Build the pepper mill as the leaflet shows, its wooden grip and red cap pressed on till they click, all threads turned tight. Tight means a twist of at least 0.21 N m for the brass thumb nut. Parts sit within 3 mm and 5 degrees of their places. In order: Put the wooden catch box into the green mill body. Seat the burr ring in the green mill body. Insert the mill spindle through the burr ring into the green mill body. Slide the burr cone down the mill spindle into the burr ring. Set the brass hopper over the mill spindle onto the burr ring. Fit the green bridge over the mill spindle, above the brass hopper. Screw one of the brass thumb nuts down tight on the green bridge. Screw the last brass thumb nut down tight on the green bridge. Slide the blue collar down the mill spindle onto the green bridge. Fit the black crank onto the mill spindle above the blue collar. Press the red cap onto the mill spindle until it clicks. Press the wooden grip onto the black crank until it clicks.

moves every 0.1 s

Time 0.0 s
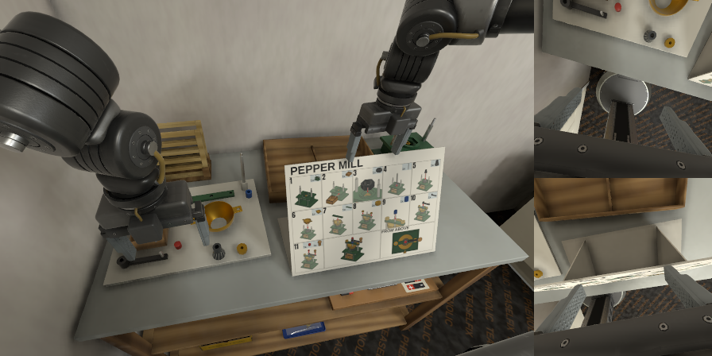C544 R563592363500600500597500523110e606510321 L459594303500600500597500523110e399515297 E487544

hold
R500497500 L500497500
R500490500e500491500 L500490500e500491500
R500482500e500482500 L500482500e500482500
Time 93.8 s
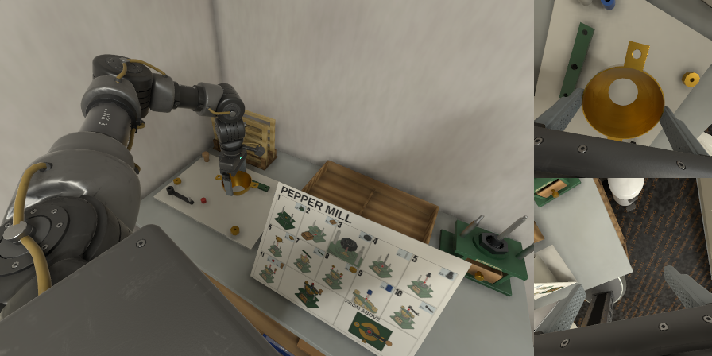C544 R647592255500600500575500433110e637510195 L474646398501600499473500404104e429550367 E542544

L501454521500485500500
L501454521500485501500
L501455521500486501500e513473500
L501455521500486500500e514471499
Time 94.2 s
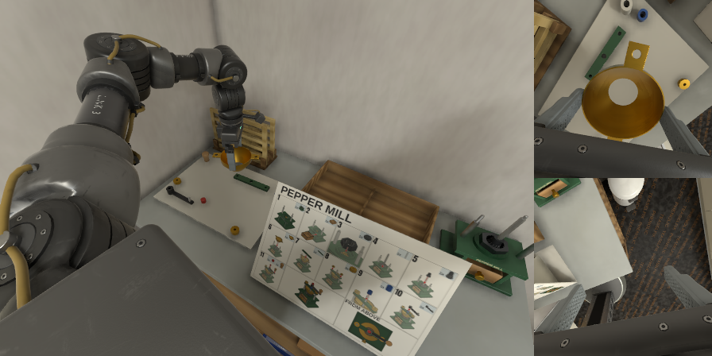C544 R647592255500600500575500433110e637510195 L474627407500600499495499400104e432541367 E542544

L501453521501485500500e518470499
L501456519500485501500e520473498
L501459518500487500500e523474498
L501470514500490500500e519479497
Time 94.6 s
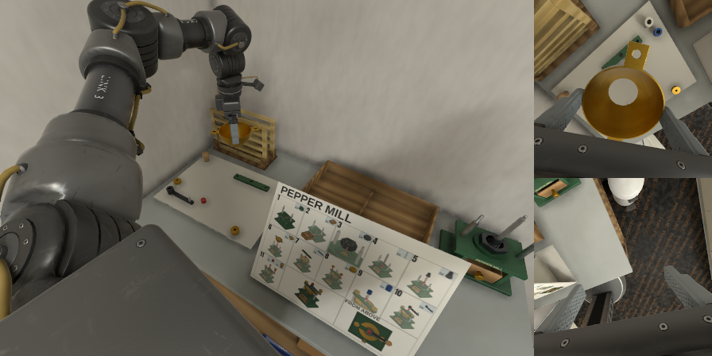C544 R647592255500600500575500433110e637511195 L474608415501600499516499401104e440529366 E542544

L500479510501493500500e514487499
L500490504
L500497501
hold
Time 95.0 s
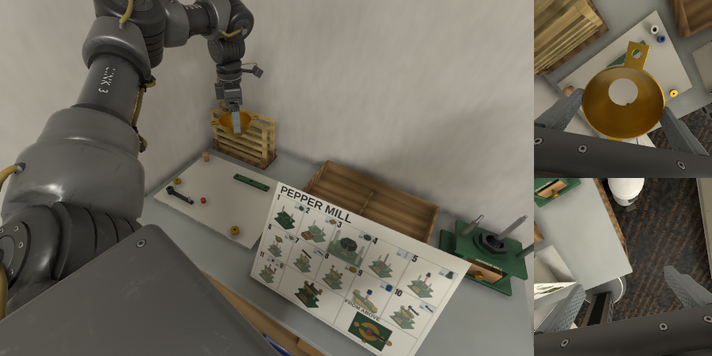C544 R647592255500600500575500433110e637511195 L474602418501600500523500403104e444526366 E542544

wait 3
L500499499
L500499499
hold
hold
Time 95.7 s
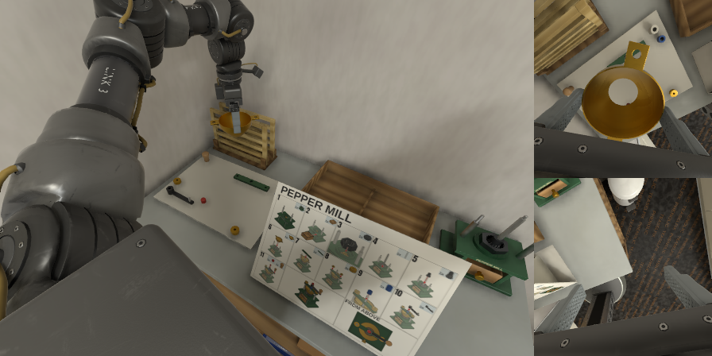C544 R647592255500600500575500433110e637511195 L475602418501600500522500403104e444526366 E542544

B500500498
B500500491
B500500481
L501498499500500501500 B500500471
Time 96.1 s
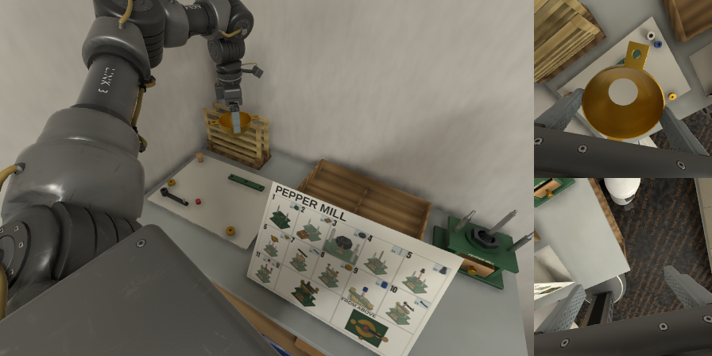C544 R647592255500600500575500433110e638510196 L475602418501600500522500403104e442526365 E542544

R502501497 L503498498 B500500462
B500500453
R501500498 B500500447
L501499499 B500500440
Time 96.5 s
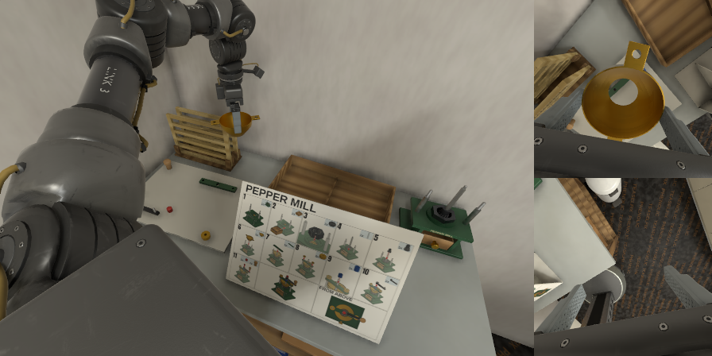C544 R647592254500600500575500433110e637511198 L475602418500600500522500403104e441526364 E542544

L500499500 B500500433
R500500498 B500500428
L501498499 B500500425
B500500422
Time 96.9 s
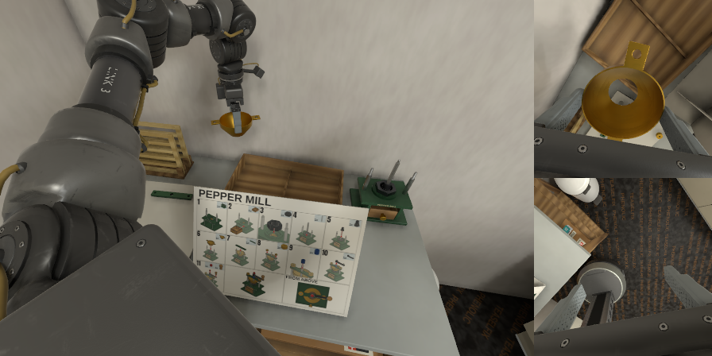C544 R647592254500600500575500433110e638511199 L475602418500600500522500403104e440526364 E542544

B500500421
L500499499 B500500420
B500500420
B500500423
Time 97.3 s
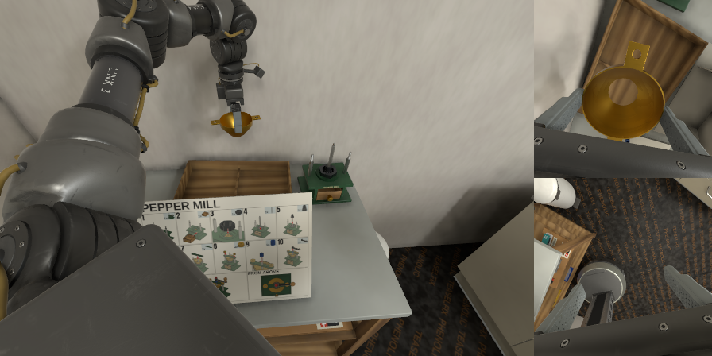C544 R647592254500600500575500433110e638511199 L475602418500600500522500403104e441526364 E542544

B500500428
B500500431
B500500436
B500500444
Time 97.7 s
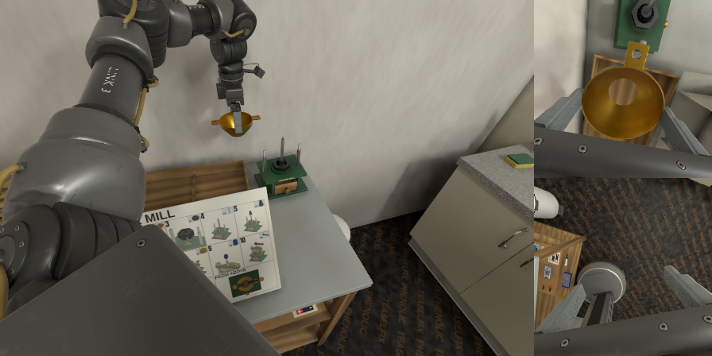C544 R647592254500600500575500433110e637511198 L475602418500600500522500403104e442526365 E542544

R499499500 L498499500 B500500450
R499499501 B500500459
B500500468
L498500500 B500500478
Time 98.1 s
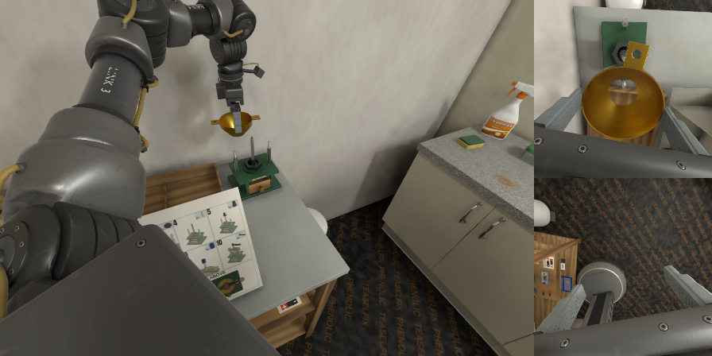C544 R647592255500600500575500433110e637511196 L475602418500600500522500403104e443526365 E542544

R499500501 B500500487
L497499499
R499499501 L498499500
L499499500
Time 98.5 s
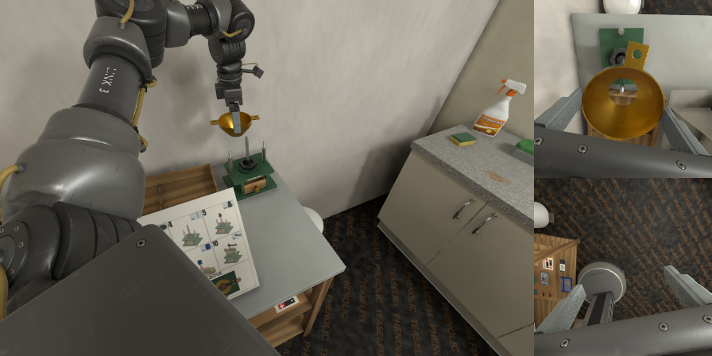C544 R647592255500600500575500433110e637511195 L475602418500600500522500403104e444526366 E542544

hold
hold
L510506505500491500500
L519515511500483500500
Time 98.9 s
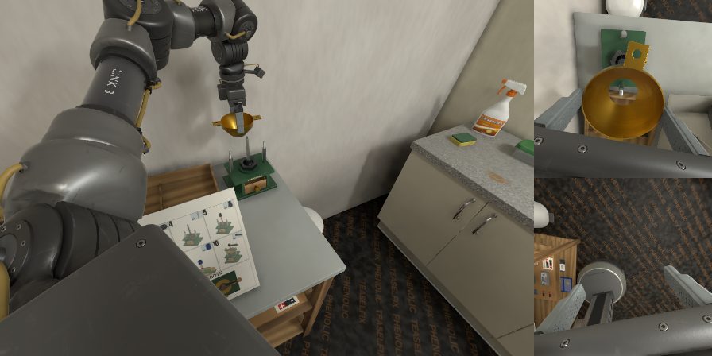C544 R647592255500600500575500433110e637511196 L477604420500600500531500405104e447527367 E542544

L519527511500484500500
L515536508501489500500
L507541504501494500500
L501539501
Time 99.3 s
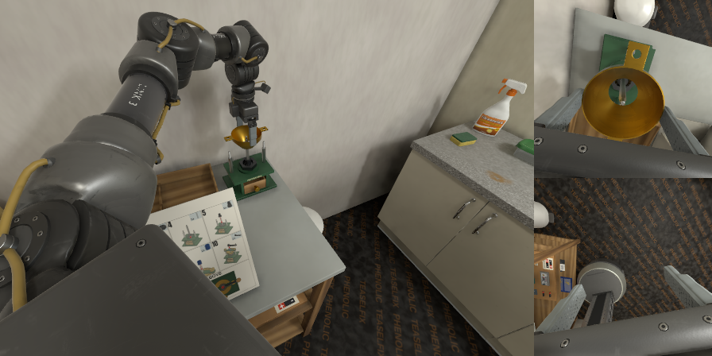C544 R647592255500600500575500433110e637511195 L482620422500600500544500410104e454536369 E542544

L498533499
L499523499
L500512500500500500500
hold
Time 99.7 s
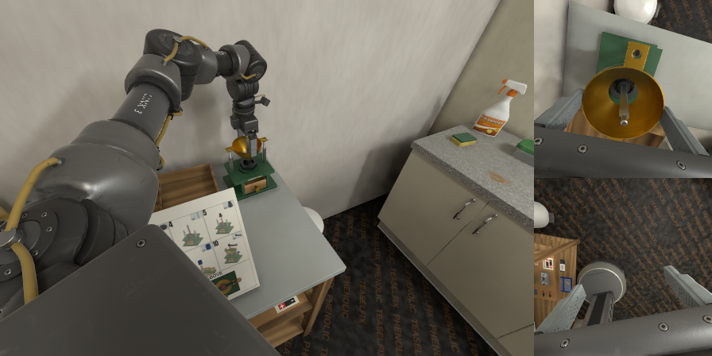C544 R647592255500600500575500433110e637511195 L482629423500600500545500410104e454543370 E542544

hold
hold
L499499499
hold
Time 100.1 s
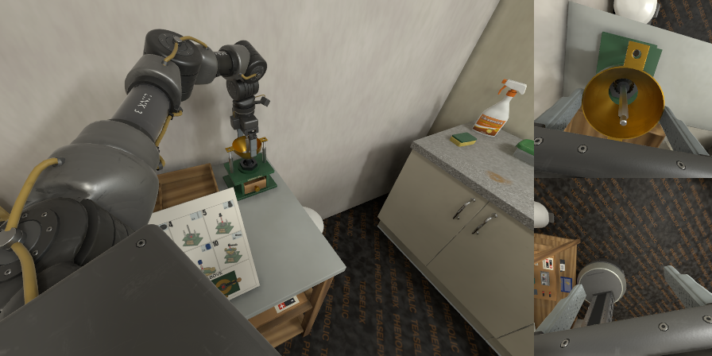C544 R647592255500600500575500433110e637511195 L482629423500600500545500410104e454543370 E542544

L500500500
L501502500
L501503499500501500500
L500503499
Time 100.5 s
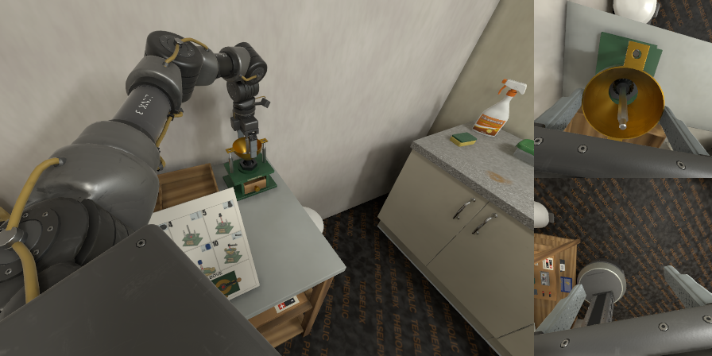C544 R647592255500600500575500433110e637511195 L482630422500600500544500410104e454544370 E542544

L499504499
L500505500
L500504500
hold
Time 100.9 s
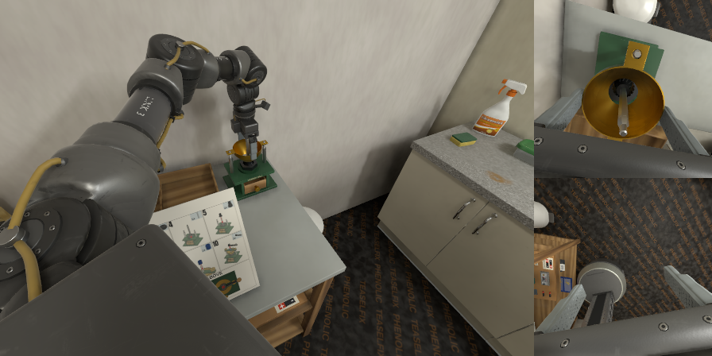C544 R647592255500600500575500433110e637511195 L482633422500600500544500410104e454545370 E542544

hold
hold
L500505499
L500512499
L500513500
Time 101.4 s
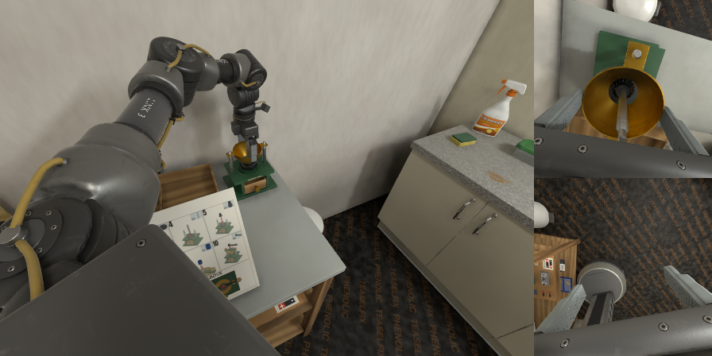C544 R647592255500600500575500433110e637511195 L482634422500600500544500410104e454547371 E542544

L500510500500500500510
L500505500
hold
hold
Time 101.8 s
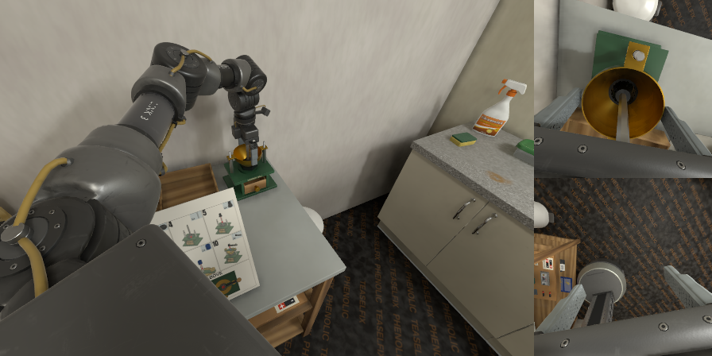C544 R647592255500600500575500433110e637511195 L482638423500600500544500410110e455548371 E542544

hold
hold
hold
L500482499
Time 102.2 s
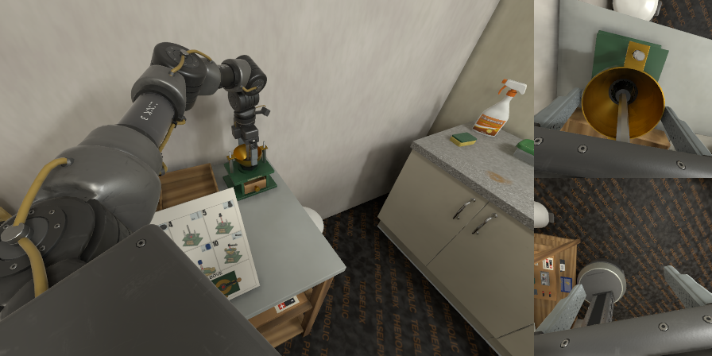C544 R647592255500600500575500433110e637511195 L482638422500600500544500410110e455548370 E542544

L500463499e497476498
L500450499e498467496
L499449499500502500500
L497459498500511500500
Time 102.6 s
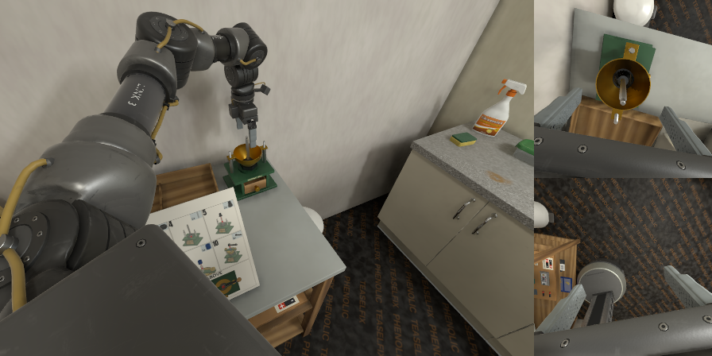C544 R647592255500600500575500433110e637511195 L482619423500600501543500410110e453536369 E542544

L495475497499521500500
L493487498499527501500
L493493498500528500500
L496497498500518500500
